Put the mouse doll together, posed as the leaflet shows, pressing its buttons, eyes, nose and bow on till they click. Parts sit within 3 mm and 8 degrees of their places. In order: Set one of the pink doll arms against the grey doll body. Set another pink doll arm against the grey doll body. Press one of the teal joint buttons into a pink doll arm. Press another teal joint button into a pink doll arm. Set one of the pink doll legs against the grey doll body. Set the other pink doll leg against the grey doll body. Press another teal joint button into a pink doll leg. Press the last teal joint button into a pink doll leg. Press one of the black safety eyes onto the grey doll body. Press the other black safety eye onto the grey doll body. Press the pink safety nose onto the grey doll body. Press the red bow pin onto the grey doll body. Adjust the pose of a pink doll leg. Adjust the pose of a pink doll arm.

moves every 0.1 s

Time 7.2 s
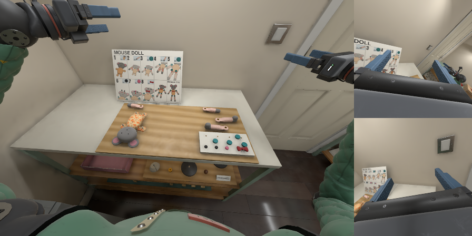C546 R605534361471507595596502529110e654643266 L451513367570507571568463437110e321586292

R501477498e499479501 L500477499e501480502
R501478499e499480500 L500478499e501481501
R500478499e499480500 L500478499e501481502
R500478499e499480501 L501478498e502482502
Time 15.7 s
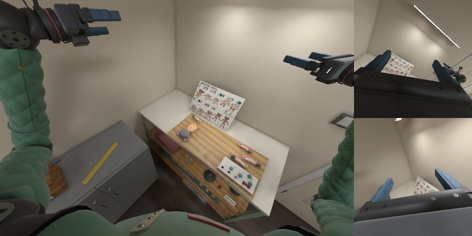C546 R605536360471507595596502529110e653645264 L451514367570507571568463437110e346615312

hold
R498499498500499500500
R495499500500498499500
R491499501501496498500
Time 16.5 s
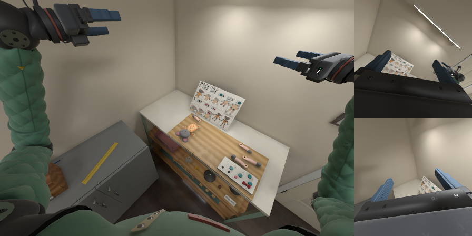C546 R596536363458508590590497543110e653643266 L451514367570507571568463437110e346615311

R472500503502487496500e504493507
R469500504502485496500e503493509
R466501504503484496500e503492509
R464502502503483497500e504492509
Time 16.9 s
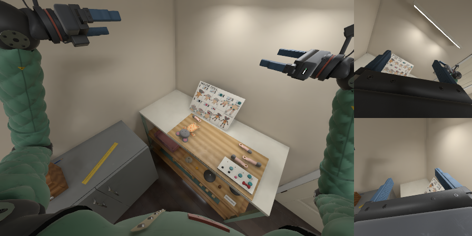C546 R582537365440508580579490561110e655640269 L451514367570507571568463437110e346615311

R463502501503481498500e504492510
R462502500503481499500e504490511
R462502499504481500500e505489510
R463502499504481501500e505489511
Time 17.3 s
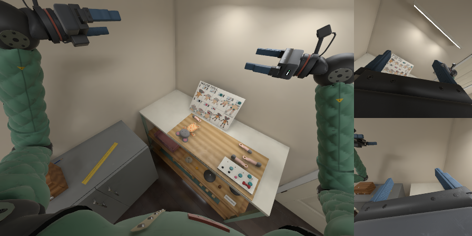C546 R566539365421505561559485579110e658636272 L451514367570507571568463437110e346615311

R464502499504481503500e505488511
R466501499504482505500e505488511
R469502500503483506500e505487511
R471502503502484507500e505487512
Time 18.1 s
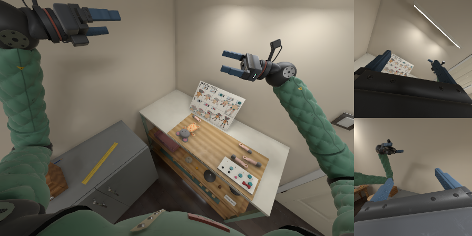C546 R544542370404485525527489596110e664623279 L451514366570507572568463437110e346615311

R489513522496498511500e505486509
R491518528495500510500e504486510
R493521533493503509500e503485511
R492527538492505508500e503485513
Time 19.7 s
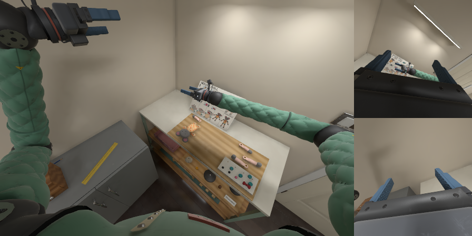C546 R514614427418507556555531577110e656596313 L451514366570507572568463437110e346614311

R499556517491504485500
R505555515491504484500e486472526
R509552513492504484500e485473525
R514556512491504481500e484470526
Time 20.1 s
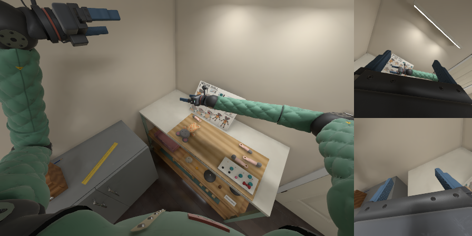C546 R517637434425531559566526571110e652587322 L451514366570507572568463437110e346614311

R518549511493503482500e484469525
R520540509494502484500e485471522
R522535508494502485500e485470521
R523530507495501486500e484473520
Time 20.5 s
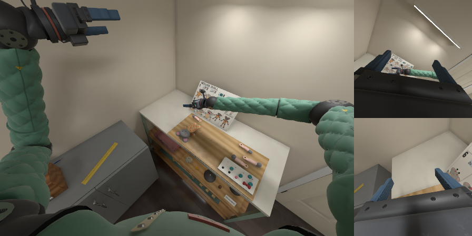C546 R525654438436551557573516567110e649577328 L451514366570507571568463437110e346614310

R523524506496501487500e484474519
R522521505496501488500e484475518
R521517505496501489500e484476517
R520513504497500491500e485477516
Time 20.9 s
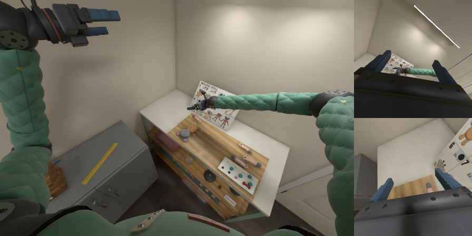C546 R533662441445563555575508566110e645570332 L451515366570507571568463437110e346615310

R518510504497500492500e485479515
R517509503497500492500e486482513
R514504502498500493500e486484512
R513504501499500495500
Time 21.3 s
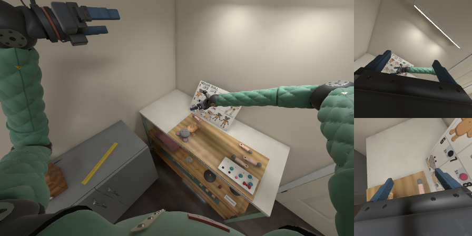C546 R541666443452570553575502566110e643562335 L451514366570507571568463437110e346614310

R510503499499500496500
R507502499499500497500
R505500499
hold
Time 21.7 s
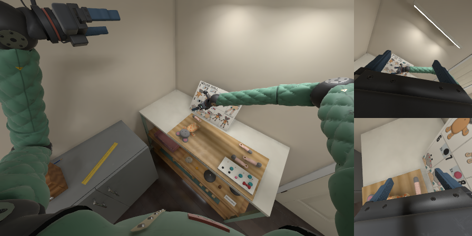C546 R544667444455573552575500566110e642560336 L451514366570507571568463437110e346614310

hold
hold
R501504496500500500460
R502511495500500500460
R503523494500500500460
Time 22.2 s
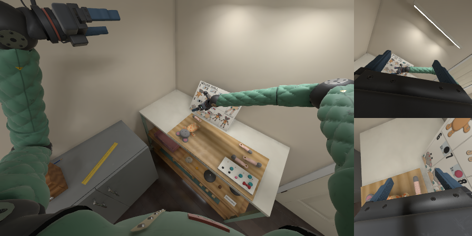C546 R544669444455573552575500566110e642561336 L451514366570507571568463437110e346614310

R503532494500499500500
R502538494
R502537495500500500460
R501528495500500500472
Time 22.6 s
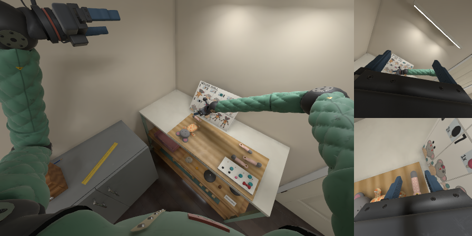C546 R545684443455573551575500566051e639570337 L451514366570507571568463437110e346614310

R501516496
R500505497
R500502496
hold
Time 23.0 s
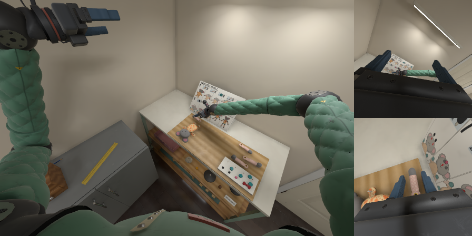C546 R546689443455573551575500567042e638573337 L451514365570507571568463437110e346614310

hold
hold
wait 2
R496504498
R493511499
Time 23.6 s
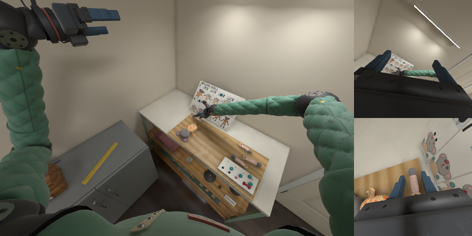C546 R546690443455573551575500566042e638574337 L451514366570507571568463437110e346614310

R493519498
R497522497
R499517497
R499509496
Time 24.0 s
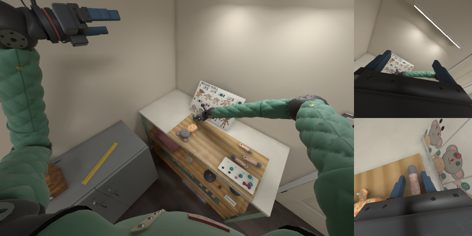C546 R544699443454573551575500567042e634579338 L451514366570507571568463437110e346614310

R500503496
hold
hold
hold
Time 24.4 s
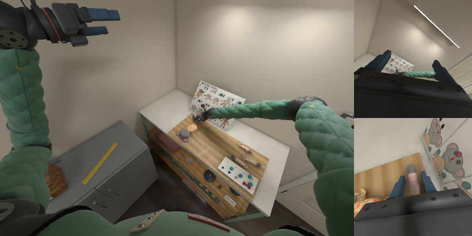C546 R544699443455573551575500567042e634580338 L451514365570507571568463437110e346614310

R499499496500500500460
R499499496500500500460
R499499496500500500463
hold
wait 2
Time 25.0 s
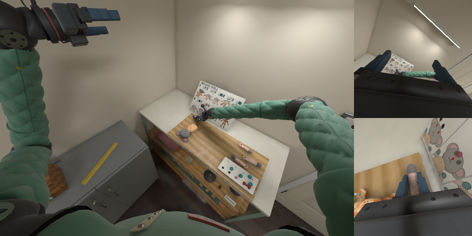C546 R544699443455573551575500567024e634580338 L451514366570507571568463437110e346614310

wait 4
R499498495
R499498494
R499498494
hold
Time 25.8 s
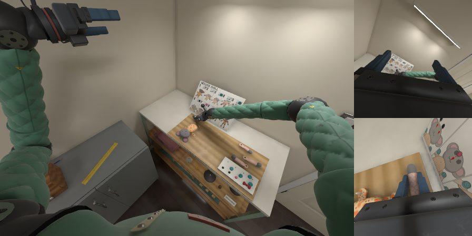C546 R544699443455573551575500567024e635581337 L451514366570507571568463437110e346614310

hold
R499497496500501500500
R499494496
R498490496500504500500
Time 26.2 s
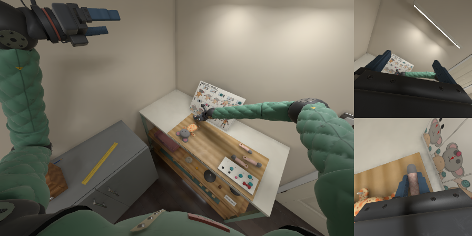C546 R544698442455573551575500566024e636582337 L451514366570507571568463437110e346614310

R497486496500507500500
R497485493500511500500
R495483493500514501500
R493485491500517500500
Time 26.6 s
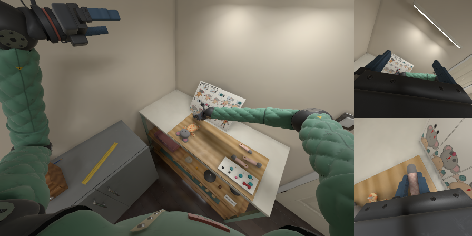C546 R542692441463574557584500554024e641591329 L451514365570507571568463437110e346614310

R490486489500518500500
R488489488501518500500
R487492487501518500500
R486495485500518500500e484529498
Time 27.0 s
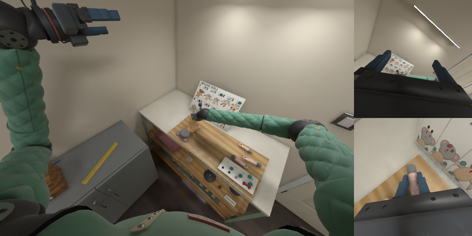C546 R537688437479573565595500531024e640603325 L451514366570507571568463437110e346615310

R486497484500518500500
R487499485500518500500
R487500485500518499500
R486502484500518499500
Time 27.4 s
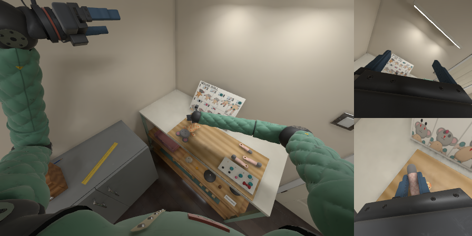C546 R531687431496574568600500505024e634612325 L451514366570507571568463437110e346614311

R487504484501518499500
R488505486501516500500
R491506489500514500500
R495504492500510500500
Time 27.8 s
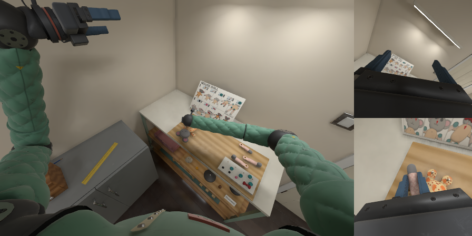C546 R527690425513573567598500481024e626620326 L451514366570507571568463437110e347614311

R497503494500506500500
hold
R500499499
hold
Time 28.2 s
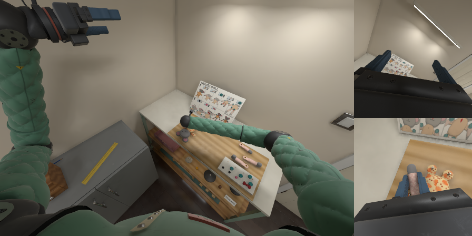C546 R526691424516573566597500476024e624622326 L451514366570507571568463437110e346614311

hold
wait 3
R502498500
R502498501
hold
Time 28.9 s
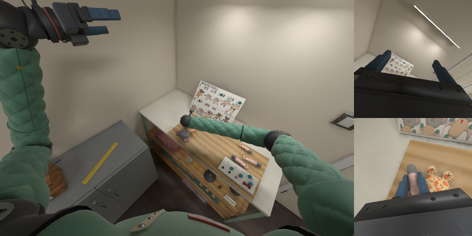C546 R526691425516573566597500476024e624621326 L451514366570507571568463437110e346614311

hold
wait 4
R496500502
R491502505
R490504505
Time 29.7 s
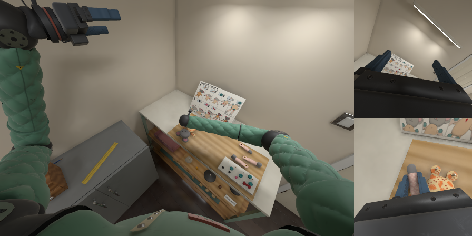C546 R523692426516573566597500476024e621622327 L451514366570507571568463437110e346614311

R492504504
R496504502
R499504500
R501506499
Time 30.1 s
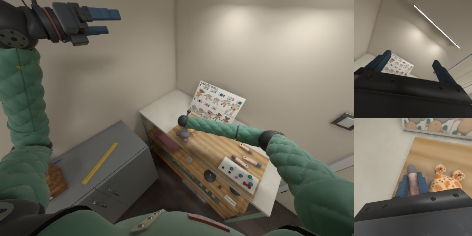C546 R522694427516573566597500476024e619623328 L451514366570507571568463437110e347614311

R501506499
R500507499
R500507499
R500506499
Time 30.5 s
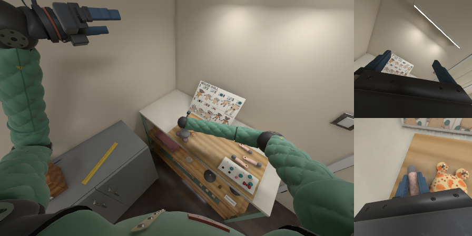C546 R521698427516573566597500476024e617625327 L451514366570507571568463437110e347614311

R501503499
R501502499
hold
hold
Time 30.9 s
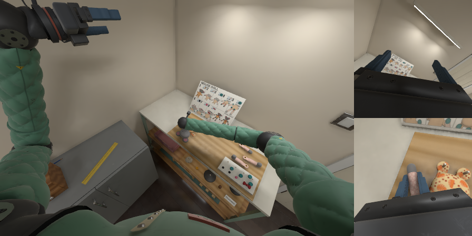C546 R521699427516573566597500476024e617625327 L451514366570507571568463437110e347614311

hold
R501498498500500500515
hold
R501499499
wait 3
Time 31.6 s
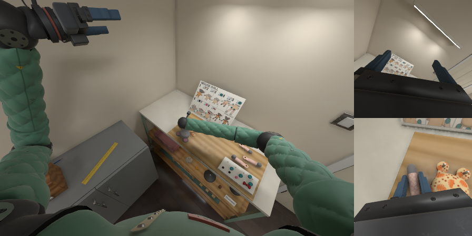C546 R521699427516573566597500476029e617625327 L451514366570507571568463437110e347614311

hold
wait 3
R501495499
R501491499
R502486498500499500500
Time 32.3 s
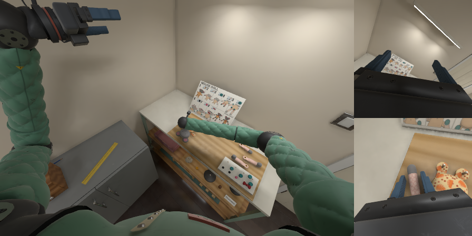C546 R522697427516573566597500476039e617625327 L451514366570507571568463437110e347614311

R505482497500498500500
R512479492501496500500
R521478487501494500504
R533480481502492500500
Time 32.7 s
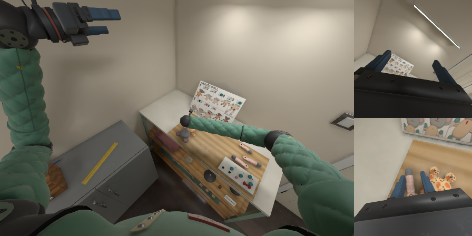C546 R526690424513573567598500481039e626620325 L451514366570507571568463437110e347614311

R541483476502491500500
R545488473502490500500
R544490474502489500500
R546493473502489500500
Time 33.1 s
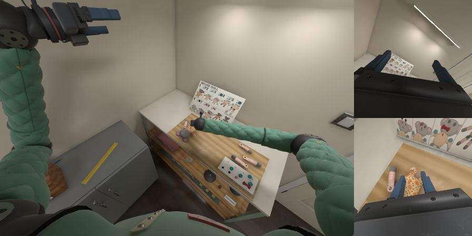C546 R543684414503571571600500496043e647613313 L451514366570507571568463437110e346614311

R545495473502490500500
R547497472501490500500
R546497472501489501500
R546497473502489501500
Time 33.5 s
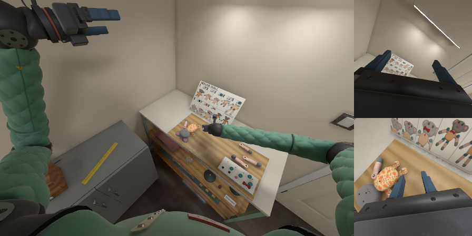C546 R562683403492569572599500511043e666604297 L451514366570507571568463437110e346614311

R546498472502490501500e534474462
R545499472502490501500
R547500472502489500500
R546502471502489500500
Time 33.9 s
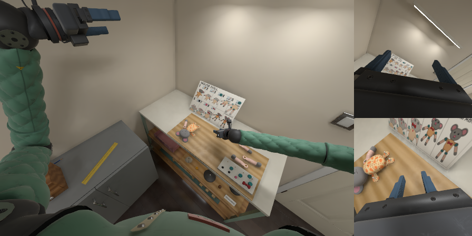C546 R581683392481567572597500526043e680593279 L451514366570507571568463437110e346615311

R544501473502490501500
R545502472502490501500
R545502472502489501500
R545504472502489501500
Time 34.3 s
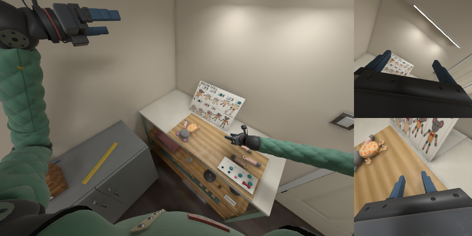C546 R597684382471565570592500538043e688583262 L451514366570507571568463437110e345615311

R545504472502490501500
R543506471501490501500
R542507472501490501500
R540508475502490501500
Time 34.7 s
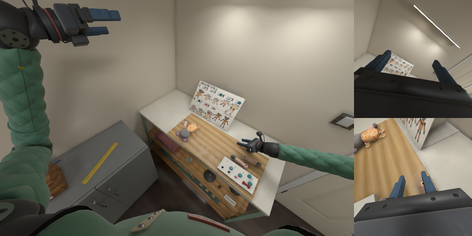C546 R619687369458563566584500554043e693574249 L451514367570507571568463437110e345615312

R532508478501492501500
R523507484501494500500
R514503490501496500500
R505502494
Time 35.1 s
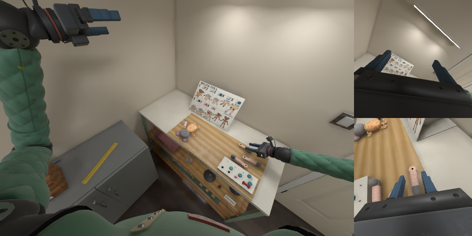C546 R629690363452562562579500561043e694571243 L450514367570507571568463437110e345615312

R501499498
hold
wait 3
R498499499
R497499499
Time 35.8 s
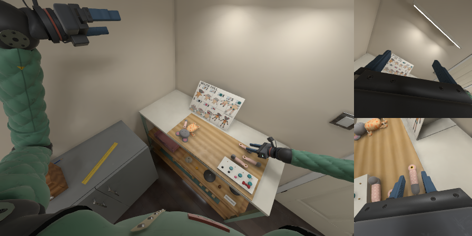C546 R630691362451562562579500562043e694571243 L450514367570507571568463437110e345615312

hold
hold
hold
R496500502
R494502504
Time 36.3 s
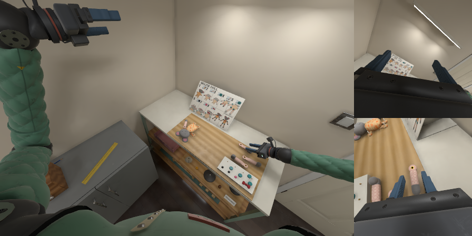C546 R629691363451562562579500562043e694571244 L450514367570507571568463437110e345615312

R493504505
R495505504
R496511502
R497516499
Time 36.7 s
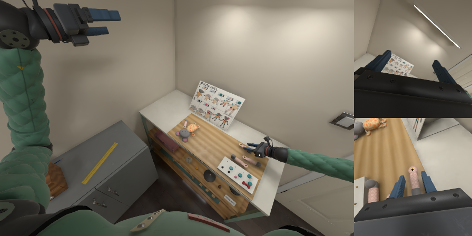C546 R627694365451562562579500562043e693574246 L450514367570507571568463437110e345615311

R498514498
R500507499
R499503499
hold
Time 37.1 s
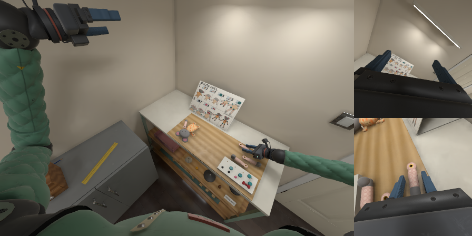C546 R627699365451562562579500562043e692578247 L450514367570507571568463437110e345615312

hold
hold
R499499499500500500460
R499499499500500500460
R499499499500500500460
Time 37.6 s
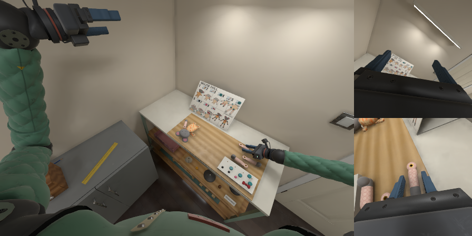C546 R627699365451562562579500562040e692578247 L450514367570507571568463437110e345615312

R499498499500500500460
hold
hold
R499499498
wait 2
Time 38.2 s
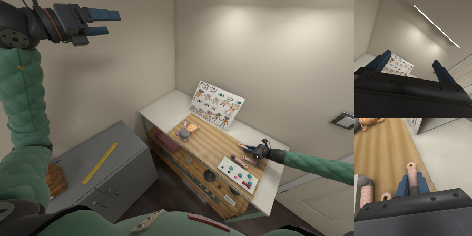C546 R627699365451562562579500562024e692578247 L450514367570507571568463437110e345615312

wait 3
R498495499
R496491500500499500500
R489487502500496500500
R481484506500492500500
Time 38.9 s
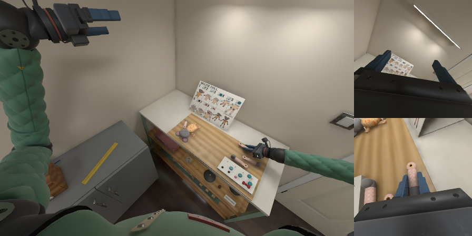C546 R625696365450562561577500564024e692576248 L450514367570507571568463437110e345615312

R470483511500488500500e496492530
R460485515500485500500e493497537
R453490516500483500500e490501543
R449491519500481500500
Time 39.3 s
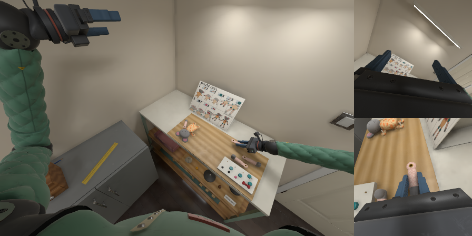C546 R610691371439561550563500578024e690574261 L450514367570507572568463437110e345615311

R448493519500481500500
R448494518500481500500
R447496517500481499500e476504558
R449497518500481499500e473504558
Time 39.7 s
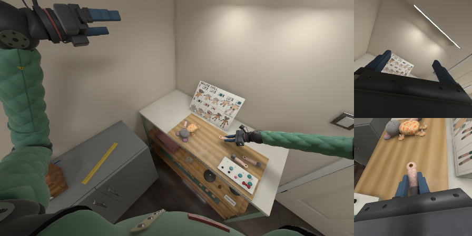C546 R591689378428561533542500591024e683574281 L451514366570507572568463437110e345615311

R449498518500481500500e470506557
R450499518500482500500e467509555
R450500518500482500500e464510554
R451500517500482500500e462511551
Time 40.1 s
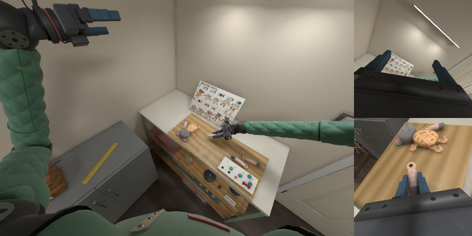C546 R568690387422562510513501599024e671576303 L451514366570507572568463437110e346615311

R455501515500483500500e461510548
R461501514501486500500
R473501509501490500500
R484500505500494500500
